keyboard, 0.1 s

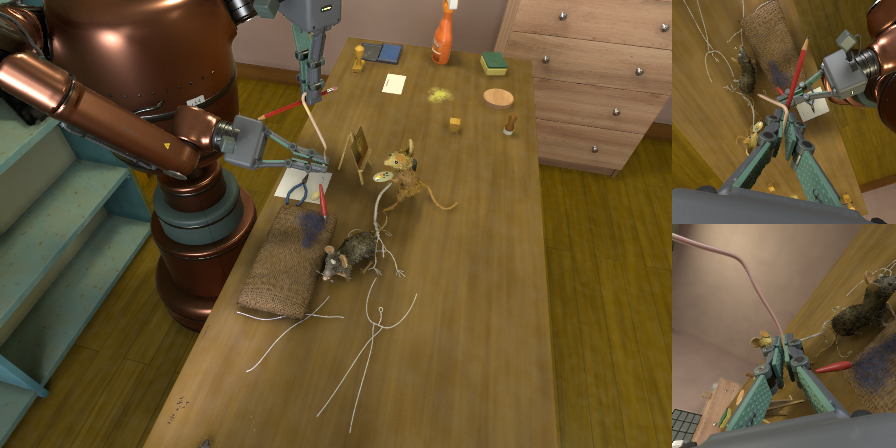R -30 591 676, 96 17 -20, -26 64 -72, 4. L -39 415 660, 0 100 0, -58 0 81, 5. Camera 764, 1 75 66, 100 -1 0

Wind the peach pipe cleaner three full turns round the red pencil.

R> a5 w1 k1 q1 j1 x4 L> d3 s1 x4
